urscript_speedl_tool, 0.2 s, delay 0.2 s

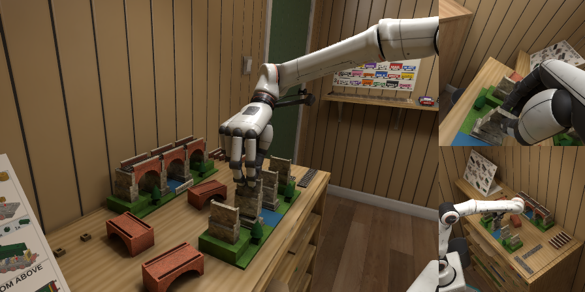R 79 287 611, -5 97 -22, -56 -21 -80, 5, tips 21 51 176, 35 76 178, 9 79 178, -14 61 79, -31 59 72. Base. Camera 417, 1 32 95, 100 -2 0

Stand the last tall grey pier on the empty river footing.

speedl(in_tool([-0.008, -0.010, 0.010, 0.00, 0.00, 0.00]), a=5)
rq_move(255)
set_thumb([0.000, 0.000, 0.000])
set_index([0.000, 0.000, 0.000])
set_middle([0.000, 0.000, 0.000])
set_ring([0.000, 0.000, 0.000])
set_little([0.000, 0.000, 0.000])
set_base([0.000, 0.000, 0.00])
